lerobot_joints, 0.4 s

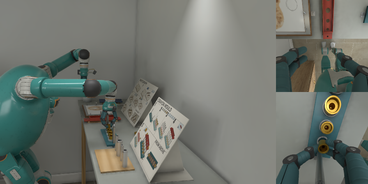R joints 107 54 -81 101 -86 86 51, 484 -115 873, -4 -5 -100, -94 -33 6, 12, tips 0 -14 144, 12 16 147, -12 13 146. L joints 123 77 -69 131 -62 93 -7, 343 159 1038, 0 -1 -100, 0 -100 1, 70, tips 0 44 146, 12 -43 147, -12 -43 147. Torso joints 418. Camera 304 -1698 1392, 21 96 -19, 98 -21 4
{"right_j1.pos": 106.7, "right_j2.pos": 53.8, "right_j3.pos": -80.5, "right_j4.pos": 101.2, "right_j5.pos": -85.6, "right_j6.pos": 85.9, "right_j7.pos": 51.0, "right_grip.pos": 9, "right_thumb_x.pos": 0.0, "right_thumb_y.pos": -14.4, "right_thumb_z.pos": 144.4, "right_index_x.pos": 11.5, "right_index_y.pos": 15.8, "right_index_z.pos": 146.6, "right_middle_x.pos": -11.5, "right_middle_y.pos": 13.3, "right_middle_z.pos": 145.6, "left_j1.pos": 123.2, "left_j2.pos": 76.7, "left_j3.pos": -69.2, "left_j4.pos": 130.5, "left_j5.pos": -61.8, "left_j6.pos": 92.6, "left_j7.pos": -6.7, "left_grip.pos": 55, "left_thumb_x.pos": 0.0, "left_thumb_y.pos": 44.2, "left_thumb_z.pos": 145.8, "left_index_x.pos": 11.5, "left_index_y.pos": -42.6, "left_index_z.pos": 146.7, "left_middle_x.pos": -11.5, "left_middle_y.pos": -42.7, "left_middle_z.pos": 146.7, "t1.pos": 417.9}

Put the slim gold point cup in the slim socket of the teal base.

{"right_j1.pos": 105.8, "right_j2.pos": 53.5, "right_j3.pos": -80.9, "right_j4.pos": 101.1, "right_j5.pos": -86.5, "right_j6.pos": 85.1, "right_j7.pos": 51.1, "right_grip.pos": 0, "right_thumb_x.pos": 0.0, "right_thumb_y.pos": 11.6, "right_thumb_z.pos": 130.2, "right_index_x.pos": 11.5, "right_index_y.pos": -9.2, "right_index_z.pos": 134.6, "right_middle_x.pos": -11.5, "right_middle_y.pos": -6.5, "right_middle_z.pos": 136.3, "left_j1.pos": 123.2, "left_j2.pos": 76.7, "left_j3.pos": -69.2, "left_j4.pos": 130.5, "left_j5.pos": -61.8, "left_j6.pos": 92.6, "left_j7.pos": -6.6, "left_grip.pos": 55, "left_thumb_x.pos": 0.0, "left_thumb_y.pos": 43.9, "left_thumb_z.pos": 146.0, "left_index_x.pos": 11.5, "left_index_y.pos": -42.7, "left_index_z.pos": 146.9, "left_middle_x.pos": -11.5, "left_middle_y.pos": -42.7, "left_middle_z.pos": 146.9, "t1.pos": 417.9}
